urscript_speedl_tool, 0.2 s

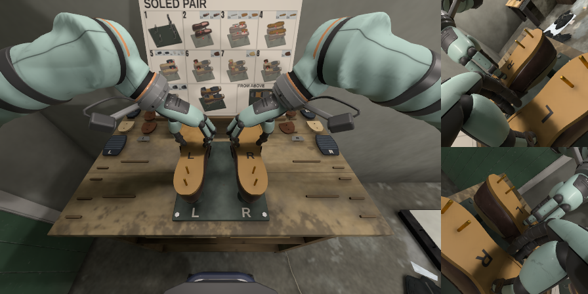R 62 247 221, -1 100 8, -100 -1 0, 36, tips 13 15 104, 18 63 105, 4 64 105. L -59 247 220, 2 100 7, -100 2 0, 36, tips 12 -15 104, 18 -63 105, 3 -64 105. Base. Head 0 33. Camera 416, 0 77 64, 100 0 0

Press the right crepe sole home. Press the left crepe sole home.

speedl(in_tool([-0.013, -0.010, 0.031, 0.04, 0.31, -0.08]), a=5) # right
rq_move(140) # right
set_thumb([0.000, 0.000, 0.000]) # right
set_index([0.000, 0.000, 0.000]) # right
set_middle([0.000, 0.000, 0.000]) # right
speedl(in_tool([-0.014, 0.020, 0.024, -0.05, 0.25, 0.09]), a=5) # left
rq_move(142) # left
set_thumb([0.000, 0.000, 0.000]) # left
set_index([0.000, 0.000, 0.000]) # left
set_middle([0.000, 0.000, 0.000]) # left
set_base([0.000, 0.000, 0.00])
set_head([0.00, 0.00])
